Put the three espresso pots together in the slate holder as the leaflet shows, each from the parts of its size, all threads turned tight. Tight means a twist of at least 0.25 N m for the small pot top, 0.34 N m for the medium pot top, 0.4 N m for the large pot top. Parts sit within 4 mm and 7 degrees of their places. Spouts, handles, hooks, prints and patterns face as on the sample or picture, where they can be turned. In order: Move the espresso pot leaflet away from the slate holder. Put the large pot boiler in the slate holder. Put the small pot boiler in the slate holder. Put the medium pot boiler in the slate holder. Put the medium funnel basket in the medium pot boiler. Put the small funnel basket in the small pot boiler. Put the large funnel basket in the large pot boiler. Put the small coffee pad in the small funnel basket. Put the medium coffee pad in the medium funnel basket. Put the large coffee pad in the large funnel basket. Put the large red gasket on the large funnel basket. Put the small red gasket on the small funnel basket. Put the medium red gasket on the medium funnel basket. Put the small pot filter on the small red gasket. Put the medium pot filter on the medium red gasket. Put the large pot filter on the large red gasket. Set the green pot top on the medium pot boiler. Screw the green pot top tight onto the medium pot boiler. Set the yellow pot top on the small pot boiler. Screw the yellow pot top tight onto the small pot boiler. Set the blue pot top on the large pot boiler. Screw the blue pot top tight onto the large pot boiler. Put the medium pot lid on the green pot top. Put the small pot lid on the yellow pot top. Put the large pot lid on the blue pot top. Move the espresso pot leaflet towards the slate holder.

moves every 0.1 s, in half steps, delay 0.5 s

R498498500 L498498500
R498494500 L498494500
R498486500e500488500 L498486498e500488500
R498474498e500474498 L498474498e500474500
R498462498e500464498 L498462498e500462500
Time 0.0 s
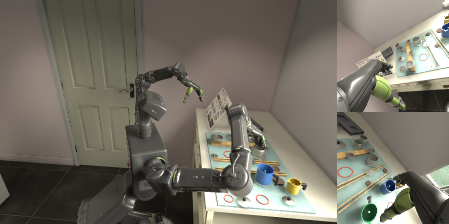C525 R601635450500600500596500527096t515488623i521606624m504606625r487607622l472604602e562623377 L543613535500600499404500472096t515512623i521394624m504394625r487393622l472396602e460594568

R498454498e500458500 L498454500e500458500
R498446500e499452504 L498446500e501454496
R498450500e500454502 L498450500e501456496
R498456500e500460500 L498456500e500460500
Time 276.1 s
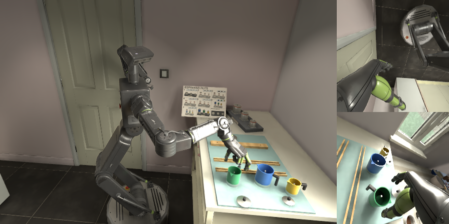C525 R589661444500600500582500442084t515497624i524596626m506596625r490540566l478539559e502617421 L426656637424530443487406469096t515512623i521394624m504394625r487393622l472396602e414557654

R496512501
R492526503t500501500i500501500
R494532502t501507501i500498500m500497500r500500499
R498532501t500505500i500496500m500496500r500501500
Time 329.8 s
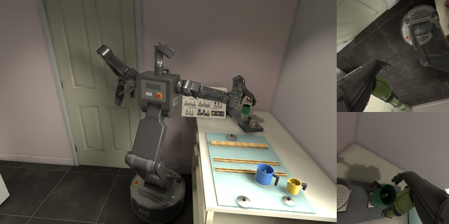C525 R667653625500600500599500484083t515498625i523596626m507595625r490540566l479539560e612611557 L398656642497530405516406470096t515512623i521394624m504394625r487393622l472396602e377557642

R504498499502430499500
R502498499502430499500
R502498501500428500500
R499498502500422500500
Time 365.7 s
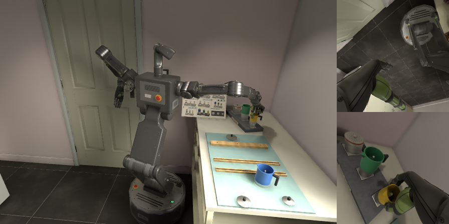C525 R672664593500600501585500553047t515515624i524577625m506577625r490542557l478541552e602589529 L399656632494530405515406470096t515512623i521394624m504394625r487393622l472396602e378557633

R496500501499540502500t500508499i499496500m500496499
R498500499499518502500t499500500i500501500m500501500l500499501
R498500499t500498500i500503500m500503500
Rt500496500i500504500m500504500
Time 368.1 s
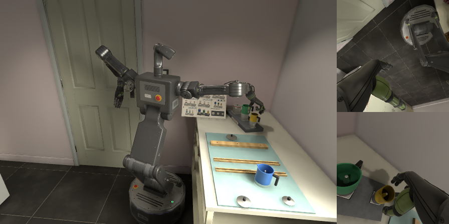C525 R672657593500600500600500507070t515504624i524590625m506590625r490541566l478539560e604590531 L399656632495530405515406470096t515512623i521394624m504394625r487393622l472396602e378557633

R502498501500438500500
R499498504500442500500
R499498504501450498500
R499498504501466498500
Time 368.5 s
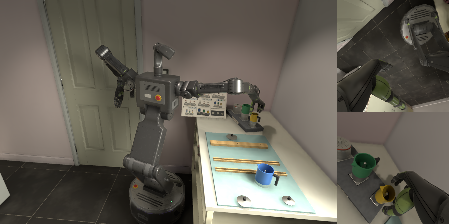C525 R672657593500600500583500555070t515504624i524590625m506590625r490541566l478539560e601587528 L399656632495530405515406470096t515512623i521394624m504394625r487393622l472396602e378557633

R498498501500484500500
hold
hold
R498510501
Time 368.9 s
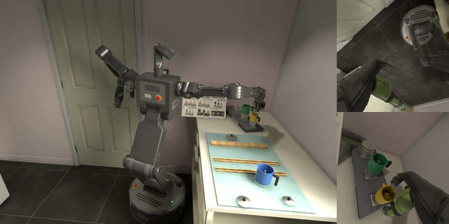C525 R673657593500600500553500585070t515504624i524590625m506590625r490541566l478539560e602596527 L399656632495530405515406470096t515512623i521394624m504394625r487393622l472396602e378557633

R499520502
R499528502
R499528502t500506500i500494500m500494500
R499522502t500512500i500488500m500488500
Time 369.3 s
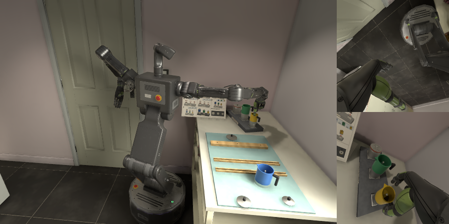C525 R672657593500600501547499588070t515504624i524590625m506590625r490541566l478539560e603597528 L399656632495530405515406470096t515512623i521394624m504394625r487393622l472396602e378557633

R499514502t500511500i500488500m500488500
R498506501t500504500i500498500m500498500
Rt501513498i499495499m500495498r500500498l501500498
Rt502529493i499487498m500488496r500500497
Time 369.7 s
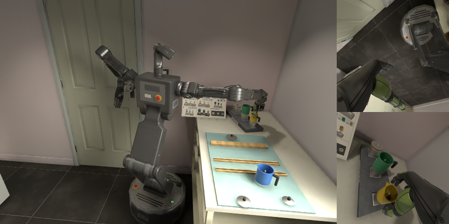C525 R672663593500600501547500588068t515506625i524588625m506588625r490541566l478539560e604598529 L399656632495530405515406470096t515512623i521394624m504394625r487393622l472396602e378557633

Rt503538488i498481496m500482494l501500497
Rt503534490i498482497m500483496r500500497
R498498499498504499500t502534489i498478496m500479495r500500497l501500497
R498498499498522499500t502530492i498480497m500481496
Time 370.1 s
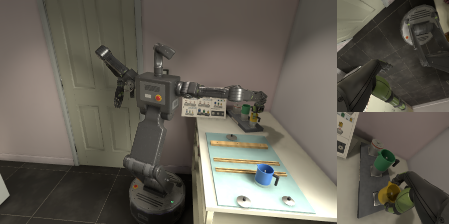C525 R672665593500600501547499588049t515516624i524580625m506580625r490541565l479539559e604598529 L399656632495530405515406470096t515512623i521394624m504394625r487393622l472396602e378557633

R498498499500540500500t501525494i498484498m500485497r499500497l500500498
R496500499500550500500t501519496i498488499m500488498l500500498
R496500501499554502500t501514498i499491499m500491499r500501497l500500498
R496500501499556502500t501510499i499493499m500493499l500501498
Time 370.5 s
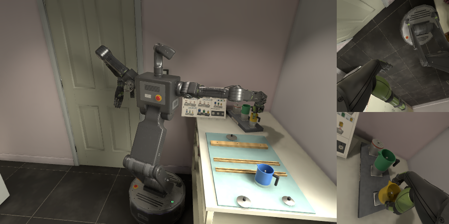C525 R672665593500600500548500588046t516519624i524579625m506579625r491541561l479539556e604598529 L399656632495530405515406470096t515512623i521394624m504394625r487393622l472396602e378557633

R496502501499558502500t501507499i499494499m500494499r500501498
R496502501499562502500t501507499i499495499r499501499l500501499e506506508
R496502499498564501500t502510498i499493499m500493498r499501499l500501499
R498502501498572501500t502516497i498490499m500490498r500502499e517540515
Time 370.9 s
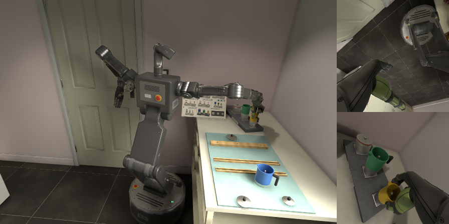C525 R672665593500600500575500566047t515517624i524579626m506579625r490540558l479539553e602592528 L399656632494530405515406470096t515512623i521394624m504394625r487393622l472396602e378557633

R498502501498586501500t502521496i498488499m500489498l500501500
R498500501500596500500t501523495i498487498m500488497l500501500
R498500499499600502500t501522495
R498500501498590501500t501521496i498489499m500489498
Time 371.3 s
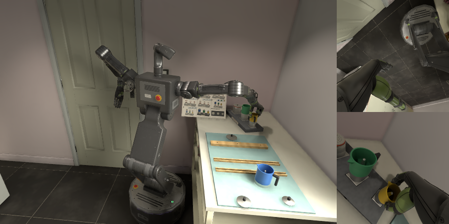C525 R672665593500600500597500526048t515516624i524579625m506579625r490542557l478541551e603592530 L399656632494530405515406470096t515512623i521394624m504394625r487393622l472396602e378557633

R498500501498570501500t501520496m500490498
R498500501499546502500t501511498i499494499m500494499
R496500499499522502500t500501500i500499500m500499500
Rt500498500i500502500m500502500
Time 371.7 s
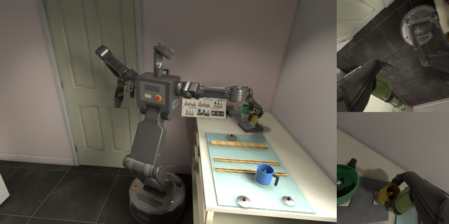C525 R672665593501600501591500458046t516517624i524578625m506578625r490543556l478542551e609606538 L399656632494530405515406470096t515512623i521394624m504394625r487393622l472396602e378557633

Rt500497500i500504500m500504500
Rt499491500i500509500m500510500r500499502l500499501
Rt499489500i500512500m500509500r500498503l501498503
Rt499492500i500507500r500496504l501498506
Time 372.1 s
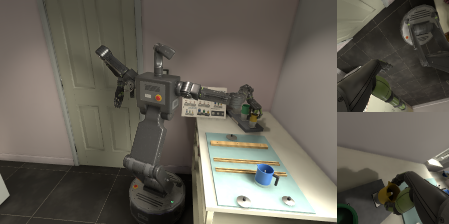C525 R672665594500600500569500428048t516515624i524578625m506578625r490543556l478542551e612616548 L399656632494530405515406470096t515512623i521394624m504394625r487393622l472396602e378557633

Rt500497500i500502500r500499506
Rr500500504l500500502
Rr500500502l500500502
Rr500500502
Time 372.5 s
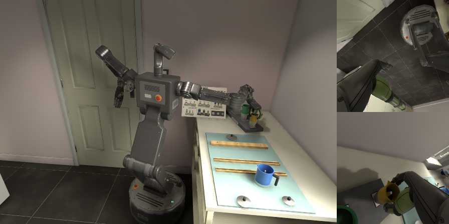C525 R672665594500600500569500428065t515507624i524588626m506587625r490542558l478541552e612616548 L399656632494530405515406470096t515512623i521394624m504394625r487393622l472396602e378557633

R500496500l501499502
R500488500r500500502l500500501
R498478501r500500502l500500501
R498468501
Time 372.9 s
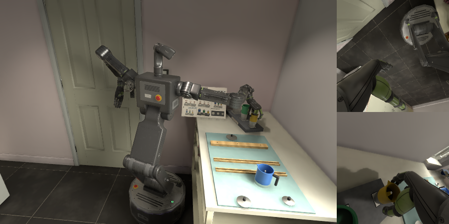C525 R672665594500600500569500428071t515504624i524590626m506589625r490540564l478539558e612616548 L399656632495530405515406470096t515512623i521394624m504394625r487393622l472396602e378557633

R500464500
R500470500500492500500
R498484499500472500500
R498494499500448500500
R498496499500424500500
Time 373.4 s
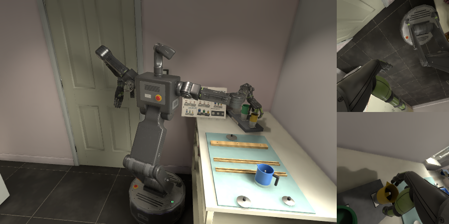C525 R672661594500600500569500428071t515504624i524590626m506589625r490540566l478539559e612615548 L399656632494530405515406470096t515512623i521394624m504394625r487393622l472396602e378557633

R496496499501410498500
R496498499501406498500e462422438
R496498499502408501500
R500496500502414501500
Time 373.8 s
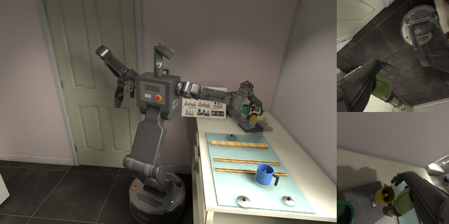C525 R672657594500600500583500444071t515504624i524590626m506589625r490540566l478539559e611610542 L399656632494530405515406470096t515512623i521394624m504394625r487393622l472396602e378557633

R502496501502422499500
R502498501502428499500
R502496501501434498500
R502496501501436498500
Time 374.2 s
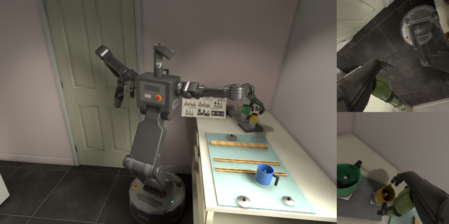C525 R672658593500600499599501510071t515504624i524590626m506589625r490540566l478539559e604594530 L399656632495530405515406470096t515512623i521394624m504394625r487393622l472396602e378557633

R502498501500434500500
R501498502500430500500
R501498504501426498500
R499498504499416498500
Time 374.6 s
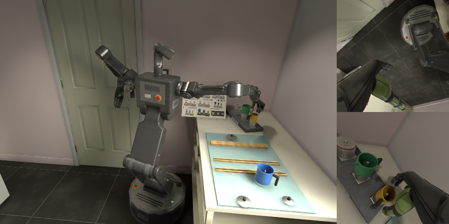C525 R672657593500600500579500561071t515504624i524590626m506589625r490540566l478539559e601591526 L399656632495530405515406470096t515512623i521394624m504394625r487393622l472396602e378557633

R499498502499412498500
R501498502500428500500
R499500502500450500500
R498500501498476499500
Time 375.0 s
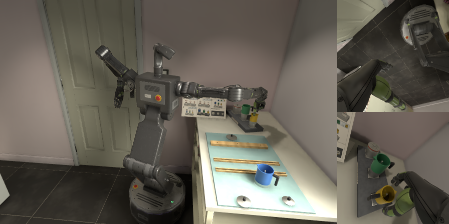C525 R673657593500600500538500592071t515504624i524590626m506589625r490540566l478539559e604599529 L399656632495530405515406470096t515512623i521394624m504394625r487393622l472396602e378557633

R496498499498494499500
hold
hold
hold
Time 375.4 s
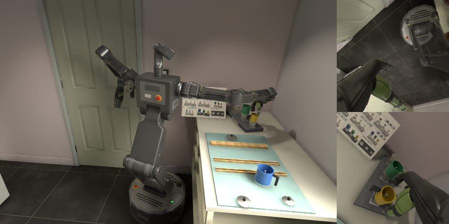C525 R673657593500600501486499599071t515504624i524590626m506589625r490540566l478539559e611609543 L399656632495530405515406470096t515512623i521394624m504394625r487393622l472396602e378557633

R500508500
R500518500
R498526501
R498528501t500506500i500495500m500494500
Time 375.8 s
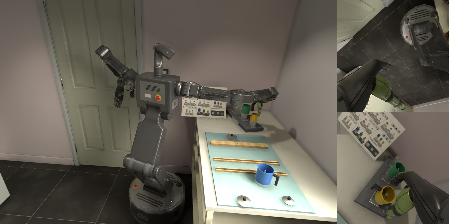C525 R673657593500600500483500599071t515504624i524590626m506589625r490540566l478539559e611609544 L399656632495530405515406470096t515512623i521394624m504394625r487393622l472396602e378557633

R498522501t500512500i500489500m500488500
R499514502t500512500i500489500m501488500
Rt500504500i500495500m501495500
R498500499t500503500i499495500m500502500
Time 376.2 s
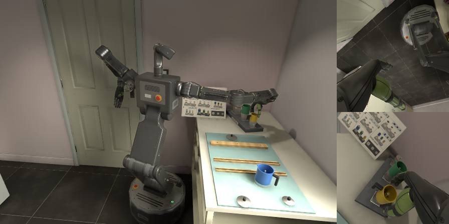C525 R673661593500600500483500599071t515504624i524590626m506589625r490540566l478539559e611610544 L399656632494530405515406470096t515512623i521394624m504394625r487393622l472396602e378557633

Rt500506499i499496499m500496499r500500499
Rt501523496i499488498m499487497r500500497l501500498
Rt503537489i498480496m499480494
R498498499500502500500t504537489i498480496r500500497l501500497
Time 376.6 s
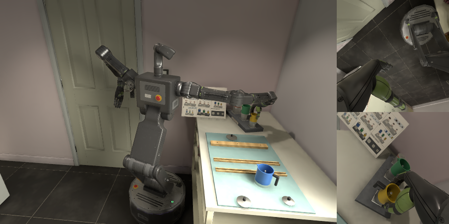C525 R673665594500600500483500599050t515514625i524580626m507579626r490540566l478539559e612611545 L399656632495530405515406470096t515512623i521394624m504394625r487393622l472396602e378557633

R498498499500520500500t503534490i498480496m500481494r500500497
R498496499500542500500t503529493i499483497m500483496l500500498
R496496499500566500500t502523495i499486498m500486497r500500497l500500498
R496498499500584500500t502517497i499489499m500489498l500501498e466446433
R496498499500582500500t501512498i499492499m500492498r500500497l500501498
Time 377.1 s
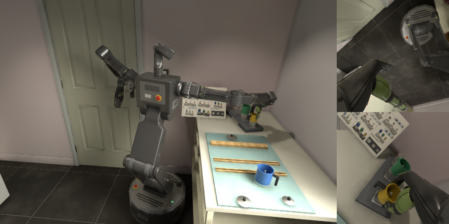C525 R673665593500600500483500599046t515517624i524578625m506578625r490540564l479539558e611611545 L399656632495530405515406470096t515512623i521394624m504394625r487393622l472396602e378557633

R496498499500572500500t501509499i499493500m500493499l500501498
R496500499500566500500t501507499i499494499m500494499r499501498l500501498
R496500501500562500500t501508499i499493499
R496500501500558500500t502512498i499492499m500492498l500501499
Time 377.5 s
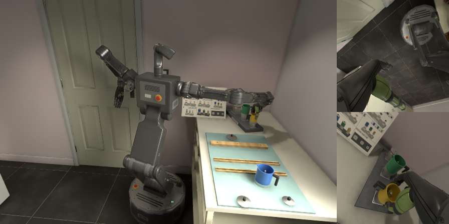C525 R673665593500600499521501598046t515517624i524578625m506578625r491540560l479539555e606602532 L399656632494530405515406470096t515512623i521394624m504394625r487393622l472396602e378557633

R496500501499558502500t502516498i499490499m500490498r500501499
R493500502499562502500t502519497i499489499e503502505
R495500503500568500500m500490498r500501499l500500499
R498500501500572500500t501518497r500501499
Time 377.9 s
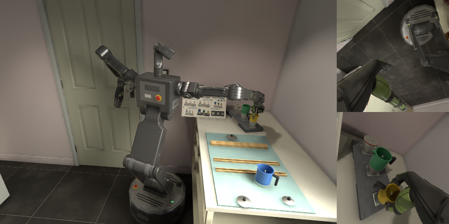C525 R673665593500600500568500573048t515516624i524579625m506578626r490541558l479541552e603593528 L399656632494530405515406470096t515512623i521394624m504394625r487393622l472396602e378557633

R498500501499582502500t501516497
R498500501498592501500t501515498i498490499m500491498
R499500502498596501500r500501500
R499500502499592502500t501514498i499491499
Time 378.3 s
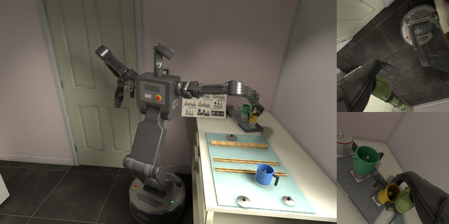C525 R672665593500600500594500535047t515516624i524578625m506578625r490542557l478542552e603592530 L399656632494530405515406470096t515512623i521394624m504394625r487393622l472396602e378557633

R498500501499576502500m499492498e522570559
R498500501498556499500t501511499i499494499m500494499
R498498501498530499500t500504500i499498500m500498500
Rt500499500i500501500m500501500
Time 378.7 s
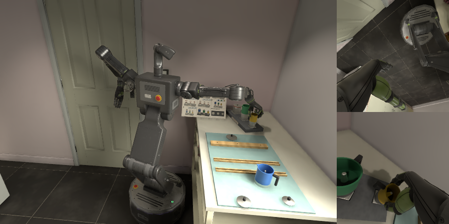C525 R672665593500600500596500472047t515516624i524578626m507577625r490542556l478542551e609605538 L399656632495530405515406470096t515512623i521394624m504394625r487393622l472396602e378557633

Rt500497500i500503500m500503500
Rt500495500i500505500m500505500
Rt500489500i499512500m500512500r500498503l501499504
Rt500492500i500509500m500509500r500499503l500499503
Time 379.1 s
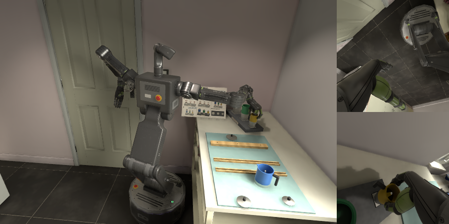C525 R672665594501600500570500429047t515515625i524578626m506577625r490543556l478542551e612615548 L399656632494530405515406470096t515512623i521394624m504394625r487393622l472396602e378557633

Ri500504500r500498506l501498506
Rr500499504l500499503
Rl500500503
Rr500500502l500500502
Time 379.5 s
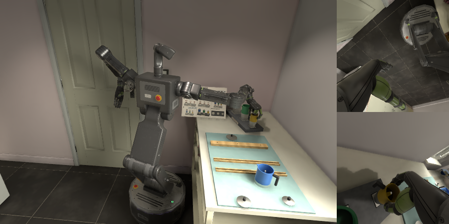C525 R672665594500600500569500428056t515511625i524583626m506582626r490543556l478542551e612616548 L399656632494530405515406470096t515512623i521394624m504394625r487393622l472396602e378557633

Rr500500502
R498494499r500500502
R498482499r500500502l501500501
R500470500
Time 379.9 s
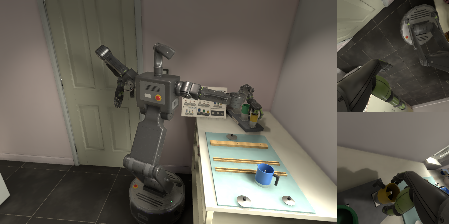C525 R672665594500600500569500428070t515504625i524589626m506589626r490541562l478540557e612616548 L399656632495530405515406470096t515512623i521394624m504394625r487393622l472396602e378557633

R500466500
R498466499500496500500l500500501
R498478499500480500500
R498490499500460500500
R498496499500434500500
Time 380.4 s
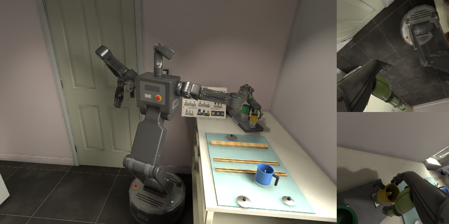C525 R672663594500600500569500428070t515504625i524589626m506589626r490541565l479539559e612615548 L399656632494530405515406470096t515512623i521394624m504394625r487393622l472396602e378557633

R498496499500414500500
R496498499500406500500
R496498499502406501500e464434447
R498496499502412499500
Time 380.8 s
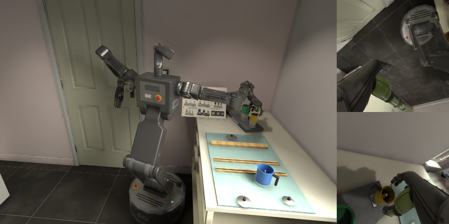C525 R672658594500600500577500436070t515504625i524589626m506589626r490541566l479539560e611611543 L399656632494530405515406470096t515512623i521394624m504394625r487393622l472396602e378557633

R500496500502418499500
R502498501502426501500
R504496501502432499500
R504496501501436498500
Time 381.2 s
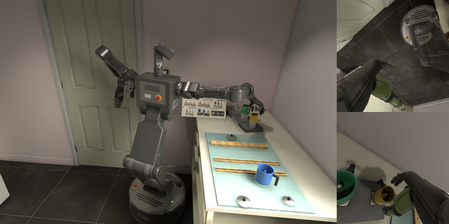C525 R672658593500600499600500494070t515504625i524589626m506589626r490541566l479539560e604595531 L399656632494530405515406470096t515512623i521394624m504394625r487393622l472396602e378557633

R502498501499436498500
R499500502500432500500
R499498502500428500500
R501498502501418498500
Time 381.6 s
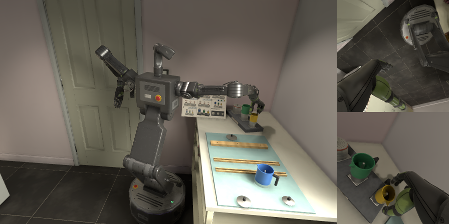C525 R672658593499600500586501552070t515504625i524589626m506589626r490541566l479539560e601592526 L399656632495530405515406470096t515512623i521394624m504394625r487393622l472396602e378557633

R501498502501410498500
R501498504501422498500
R499498504498442499500
R498498501498466499500
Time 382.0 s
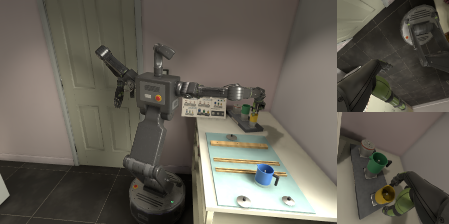C525 R672658593499600500550500587070t515504625i524589626m506589626r490541566l479539560e604599529 L399656632495530405515406470096t515512623i521394624m504394625r487393622l472396602e378557633

hold
R497498497498498499500
hold
R498498499500500500500
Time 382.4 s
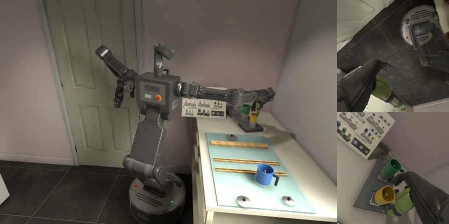C525 R673657593500600501493499600070t515504625i524589626m506589626r490541566l479539560e611608542 L399656632495530405515406470096t515512623i521394624m504394625r487393622l472396602e378557633

R499506502
R498516499
R498524499
R498528499t500502500i500499500m500497500
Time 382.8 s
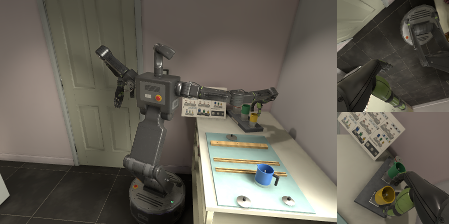C525 R673658593500600500483500598070t515504625i524589626m506589626r490541566l479539560e611609544 L399656632495530405515406470096t515512623i521394624m504394625r487393622l472396602e378557633

R498524499t500511500i500490500m500488500
R498516501
Rt500510500i500491500m500495500
R498500499t500503500i499501500m500498499l500500499
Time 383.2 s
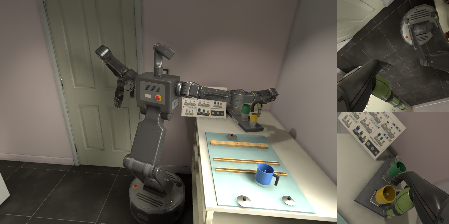C525 R673660593500600500483500598070t515504625i524589626m506589626r490541566l479539560e611610544 L399656632494530405515406470096t515512623i521394624m504394625r487393622l472396602e378557633

Rt501516497i499495499m500492497r500500498l500500498
Rt502531492i498486498m499484495r500500497l501500497
Rt503536489i499482497m499481494
Ri499480496m500479494r500500497l501501497
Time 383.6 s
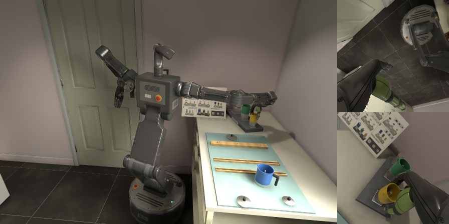C525 R673665593500600500483500599052t515513625i524581626m506580626r490541566l479539560e611611545 L399656632495530405515406470096t515512623i521394624m504394625r487393622l472396602e378557633

R498496499500512500500t502532490i498479496m500477494r500500497
R498496501500526500500t502528492i498483497m500480495l500500498
R496496499500542500500t501523495i498487498m500484497r500500497l500500498
R496498499500556500500t501517497i499491499m500488498l500500498
